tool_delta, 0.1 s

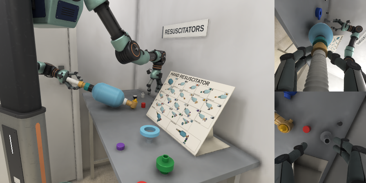R 121 284 1106, -7 100 3, 72 3 70, 66, tips 0 -42 146, 12 41 147, -12 41 147. L -363 243 1073, 93 33 -19, 35 -93 13, 32, tips 0 24 144, 12 -25 146, -12 -24 146. Base. Camera 396, 1 25 97, 100 -4 0

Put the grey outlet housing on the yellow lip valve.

R494521501497493494501t500500500i500501500m500501500 L500500500500500500485t500463481i500535484m500533485 B500500500
